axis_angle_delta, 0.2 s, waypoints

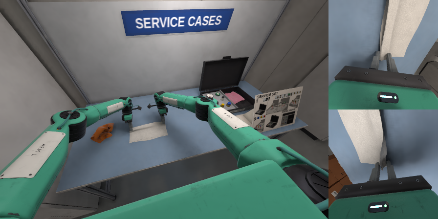R 659 -147 24, -44 0 -90, 90 0 -44, 20. L 660 103 24, -43 0 -90, -90 -1 43, 20. Base. Head -14 46. Camera 136 -20 723, 67 -17 -72, -25 -97 0

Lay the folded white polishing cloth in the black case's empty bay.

right position: -0.1 -0.1 0.2; rotation: -0.88 0.44 -0.19 0.1
left position: -0.1 0.0 0.2; rotation: 0.66 0.74 0.11 0.1
base: 0.0 0.0 0.0
